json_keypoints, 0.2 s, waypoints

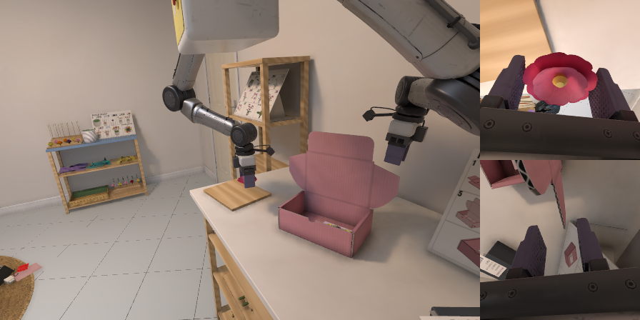R 435 -111 1053, -11 10 -99, 86 52 -4, 38. L 104 209 921, 1 0 -100, -9 -100 0, 74. Base. Camera -136 -646 1293, 23 92 -31, 96 -27 -7
{"right": {"points": [448.2, -123.5, 1171.2, 410.5, -126.6, 1053.7, 460.5, -96.4, 1051.4]}, "left": {"points": [103.2, 208.3, 1041.3, 99.8, 162.1, 921.1, 108.5, 255.4, 921.5]}, "base": [0.0, 0.0, 0.000]}

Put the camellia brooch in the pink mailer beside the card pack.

{"right": {"points": [447.8, -124.1, 1171.1, 410.0, -127.2, 1053.6, 460.0, -97.0, 1051.3]}, "left": {"points": [175.6, 120.3, 1042.2, 152.5, 81.4, 922.2, 199.2, 159.1, 922.2]}, "base": [0.0, 0.1, 0.000]}
